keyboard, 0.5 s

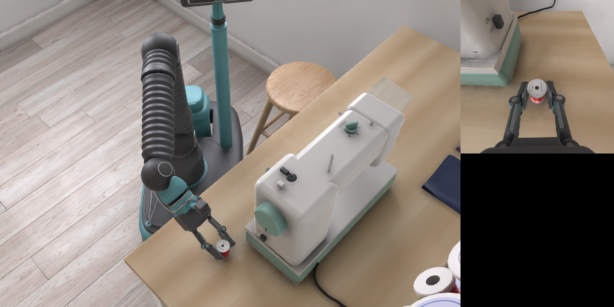R -55 1037 506, 63 56 -54, -65 0 -76, 32. Camera 1068, -3 80 60, 100 4 0

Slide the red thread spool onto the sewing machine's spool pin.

> r24 x12
